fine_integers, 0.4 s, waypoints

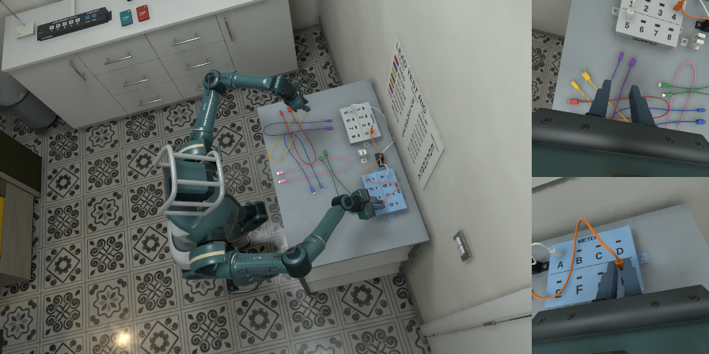R 707 -109 66, 76 1 -65, 0 -100 -2, 11. L 523 356 175, 44 0 -90, 0 -100 0, 29. Base. Camera 402 -608 1699, -7 41 -91, 97 -19 -16
70659,-10863,6642,-28396,94,-13050,1081,52345,35647,17471,30544,18,7163,2915,0,0,0

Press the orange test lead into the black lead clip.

70725,-10834,5603,-28391,93,-13052,0,52350,35636,17464,30543,13,7162,2914,0,2,0
